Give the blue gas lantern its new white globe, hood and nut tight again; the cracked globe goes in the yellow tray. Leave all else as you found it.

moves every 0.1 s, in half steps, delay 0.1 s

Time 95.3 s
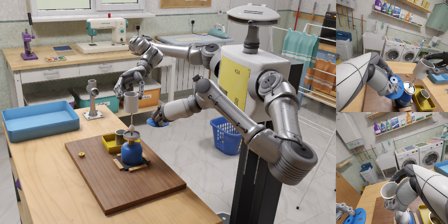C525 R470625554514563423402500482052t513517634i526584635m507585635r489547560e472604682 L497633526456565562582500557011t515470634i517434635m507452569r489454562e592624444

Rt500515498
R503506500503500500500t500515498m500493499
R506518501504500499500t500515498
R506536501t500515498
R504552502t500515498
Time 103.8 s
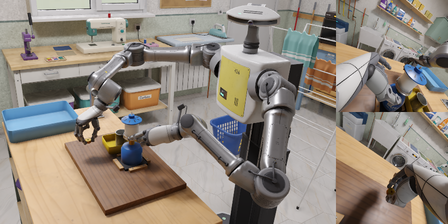C525 R425677559499600500411499454018t516532634i526565635m506567636r489546560e466607655 L482659539445547569579500562060t510501634i516397635m507453580r489456572e586657458

R569414492500476497500t501513497i499494498
R569414492500476497500t501513497
R572416490500476497500t500513497
R575418491500476497500t501513496
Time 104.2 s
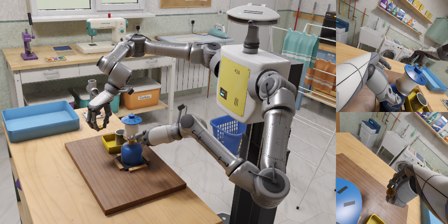C525 R437661557499600500419499442018t516532634i526565635m506567636r489546560e467597659 L482659539445547569578500562060t510501634i516397635m507453580r489456572e587658458

R577420491502474499500t500513496
R582428490502474499500t500513496
R586434490499474498500t500513496
R582452490499478498500t500513496
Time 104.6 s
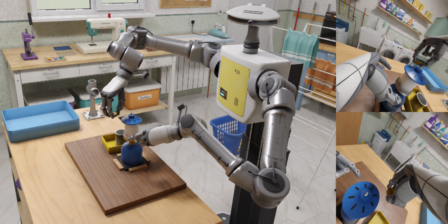C525 R455643555499600500432499427018t516532634i526565635m506567636r489546560e468589661 L482659539445547569578500562060t510501634i516397635m507453580r489456572e586658458

R571468493500482497500t500513496
R553484494502488499500t500513496
R535494497502492499500t500513496
R517498500t500513496
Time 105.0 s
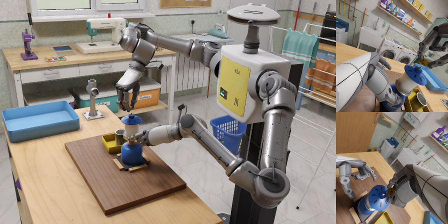C525 R469636553499600500442499419018t516532634i526565635m506567636r489546560e468585660 L482659539445547569578500562060t510501634i516397635m507453580r489456572e586658458

Rt500513496
Rt500513497m500492496
Rt500513497
R503500500t500513497 L502498503
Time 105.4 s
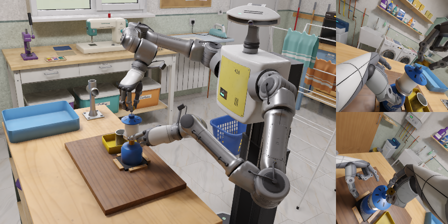C525 R471636553499600501443500418018t516532634i526565635m506567636r489546560e468584659 L481659539445547569578500562060t510501634i516397635m507453580r489456572e586658458

R503506500t500514496m500493497 L497502510
R502514499t500514496 L490508517
R500516500t500514496 L481516528
R500512503t500513496 L474522539
